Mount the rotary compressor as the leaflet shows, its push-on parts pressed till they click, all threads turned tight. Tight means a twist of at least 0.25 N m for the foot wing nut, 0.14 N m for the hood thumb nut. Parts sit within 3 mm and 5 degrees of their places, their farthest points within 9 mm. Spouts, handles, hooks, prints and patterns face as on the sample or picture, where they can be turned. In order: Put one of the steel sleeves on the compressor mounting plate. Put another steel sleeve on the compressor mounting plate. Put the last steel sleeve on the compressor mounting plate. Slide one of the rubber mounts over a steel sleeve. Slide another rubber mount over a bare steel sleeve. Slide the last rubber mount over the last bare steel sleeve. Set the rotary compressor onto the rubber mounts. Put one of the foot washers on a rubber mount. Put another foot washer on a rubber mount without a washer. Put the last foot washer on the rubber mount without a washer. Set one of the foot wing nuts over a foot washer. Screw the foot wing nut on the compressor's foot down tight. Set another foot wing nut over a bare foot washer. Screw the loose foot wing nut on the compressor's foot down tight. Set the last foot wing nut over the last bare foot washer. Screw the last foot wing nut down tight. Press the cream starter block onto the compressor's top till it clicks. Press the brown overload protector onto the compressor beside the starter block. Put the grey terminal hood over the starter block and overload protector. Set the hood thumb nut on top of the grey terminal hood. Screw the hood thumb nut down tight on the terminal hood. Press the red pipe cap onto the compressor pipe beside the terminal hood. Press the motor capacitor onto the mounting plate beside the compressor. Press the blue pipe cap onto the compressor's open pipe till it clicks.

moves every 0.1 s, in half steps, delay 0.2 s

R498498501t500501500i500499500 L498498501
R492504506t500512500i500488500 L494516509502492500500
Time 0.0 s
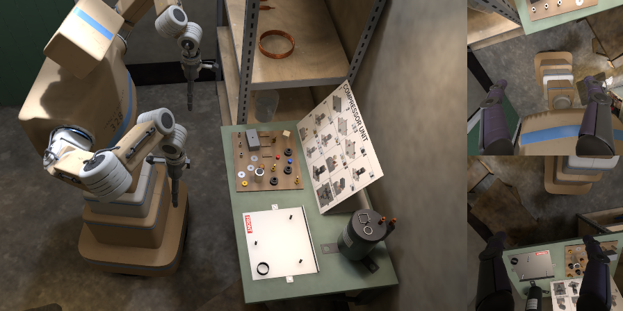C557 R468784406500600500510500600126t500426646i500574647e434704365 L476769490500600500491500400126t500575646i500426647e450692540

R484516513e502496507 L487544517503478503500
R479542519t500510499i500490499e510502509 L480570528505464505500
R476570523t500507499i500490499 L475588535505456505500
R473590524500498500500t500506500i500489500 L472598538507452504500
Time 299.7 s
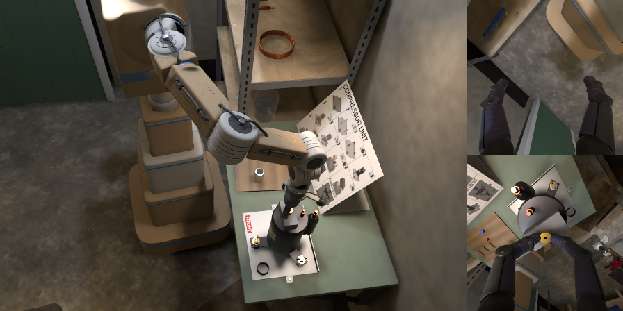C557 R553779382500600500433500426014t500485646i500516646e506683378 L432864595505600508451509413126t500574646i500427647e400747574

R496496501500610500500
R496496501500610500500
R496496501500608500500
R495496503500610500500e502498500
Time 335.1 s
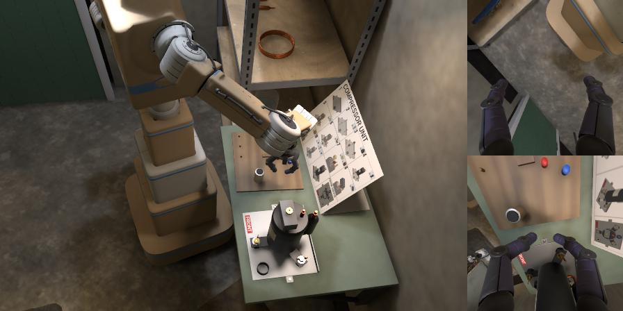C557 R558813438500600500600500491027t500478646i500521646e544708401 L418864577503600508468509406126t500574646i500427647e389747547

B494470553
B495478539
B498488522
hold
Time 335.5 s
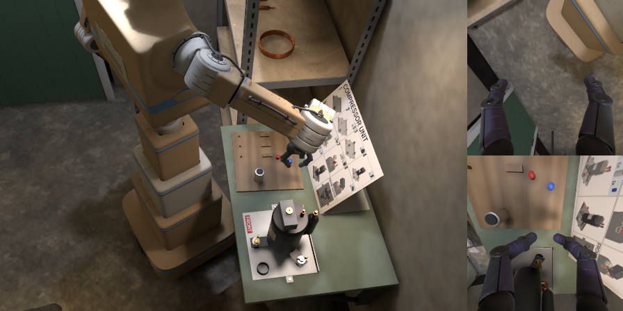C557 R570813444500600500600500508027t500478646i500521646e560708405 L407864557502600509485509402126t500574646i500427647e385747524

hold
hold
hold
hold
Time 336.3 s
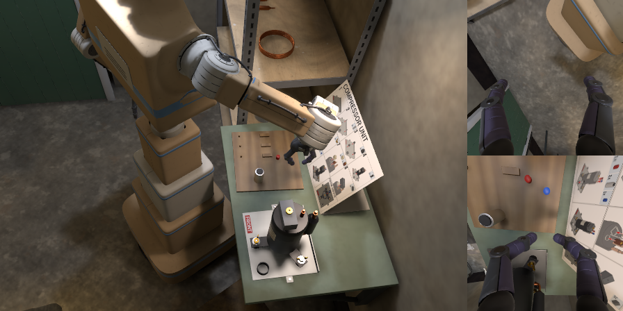C557 R570815448500600500599500514027t500478646i500521646e561710409 L406864554502600509487509401126t500574646i500427647e385747523

R463546557500480498500
R464542553500482498500
R470536544500484500500
R474532539500486500500
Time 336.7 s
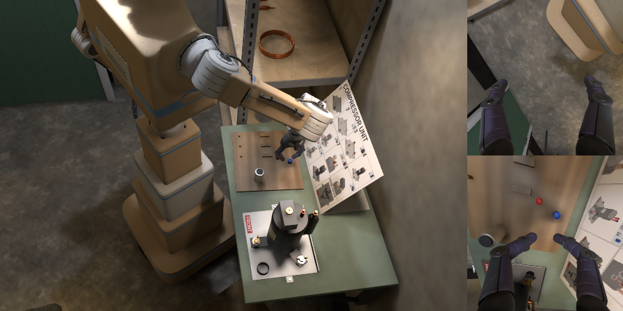C557 R563825460500600500596500528027t500478646i500521646e558719421 L406864555502600509487509401126t500574646i500427647e384747523

R480524530500490498500
R484518523500492498500
R491510512
hold
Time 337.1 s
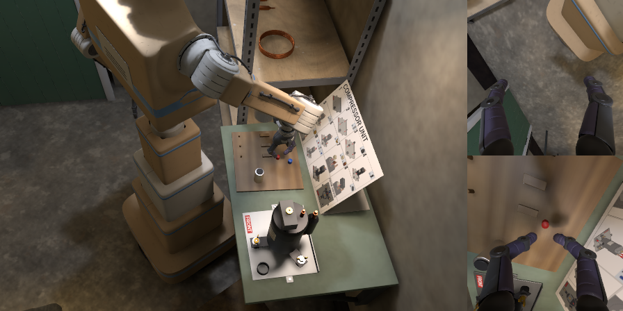C557 R558832467500600500593500537027t500478646i500521646e555723429 L406864555502600509487509401126t500574646i500427647e384747523

hold
R498496500
hold
hold
hold
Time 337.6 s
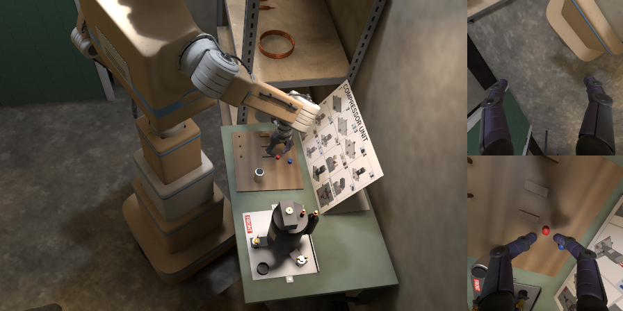C557 R557833469500600500593500538027t500478646i500521646e555724430 L406864555502600509487509401126t500574646i500427647e384747523

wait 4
R500512498e497504512
R500526498e489512520
R500530498
R498522500
R498510500
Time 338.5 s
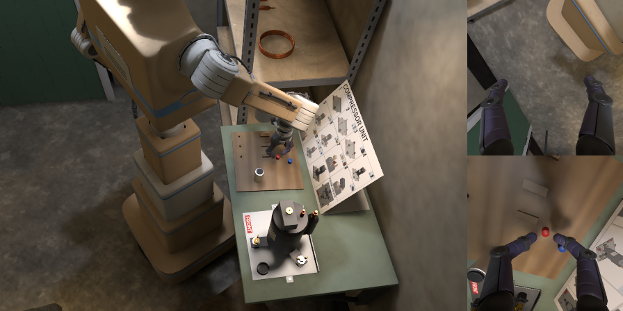C557 R558837469500600500593500538027t500478646i500521646e553726433 L406864555502600509487509401126t500574646i500427647e385747523

hold
R499498498
hold
hold
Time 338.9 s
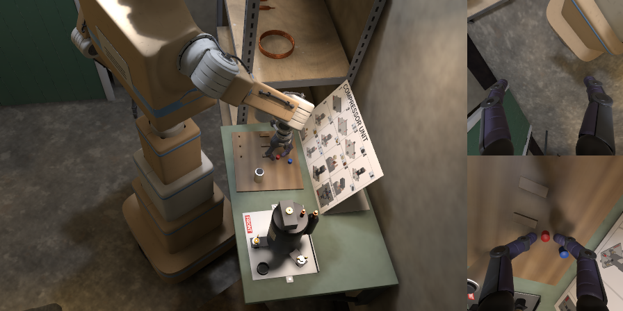C557 R558839469500600500593500538027t500478646i500521646e552727434 L406864555502600509487509401126t500574646i500427647e385747523

hold
hold
R498498501
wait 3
Rt500504500i500496500
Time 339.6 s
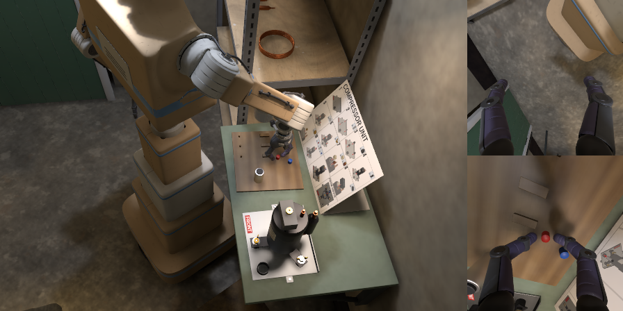C557 R557839469500600500593500538027t500478646i500521646e552727434 L406864555502600509487509401126t500574646i500427647e385747523

hold
Rt500504500i500496500
Rt500504500i500496500
Rt500504500i500496500
Rt500504500i500496500
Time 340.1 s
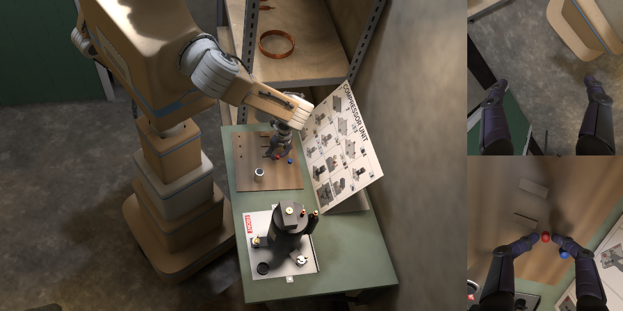C557 R557839469500600500593500538017t500483646i500517646e552727434 L406864555502600509487509401126t500574646i500427647e385747523

Rt500504500i500496500
Rt500501500i500497499
Rt500507497i500488495
Rt500513494i500480490
R500492500t500515493i500478490
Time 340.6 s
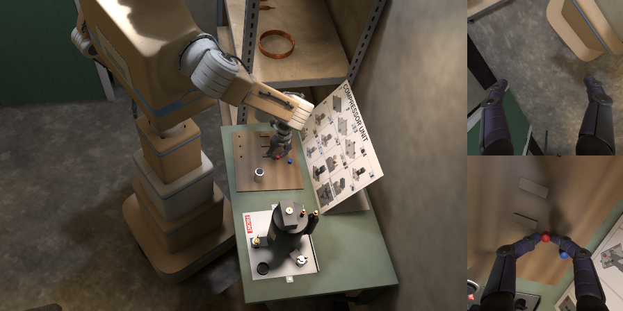C557 R557839469500600500593500538012t500486646i500514646e552727434 L406864555502600509487509401126t500574646i500427647e385747523

R500480500t500515493
R500464492500498500500
R499452481500496502500
R501438463500492502500i500479490
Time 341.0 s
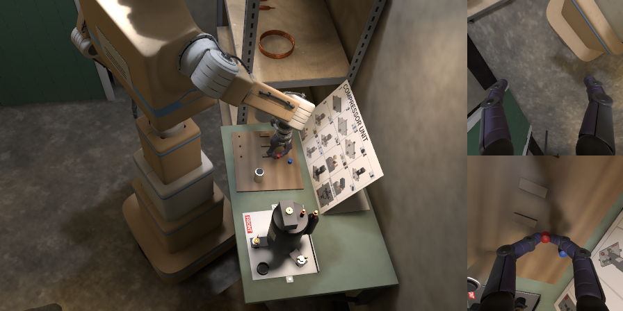C557 R558837469500600500593500538008t500488645i500512645e554725431 L406864555502600509487509401126t500574646i500427647e385747523

R502428445500486500500
R503426431500480500500e530442421
R503428422500478502500e523440417
R505430417500478502500e514440415
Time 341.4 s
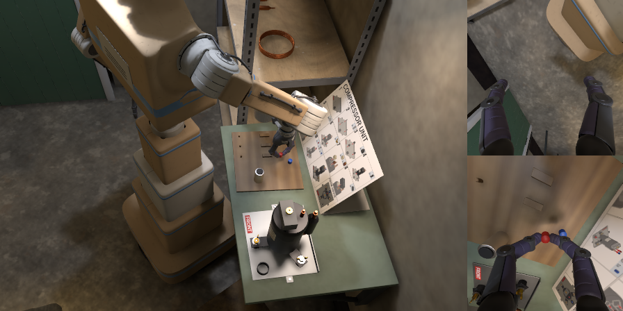C557 R558824460501600500589499545008t500488645i500513645e560715417 L406864555502600509487509401126t500574646i500427647e385747523

R503432414500478500500
R504432412500478500500
R503436414500478502500
R503438414498478501500
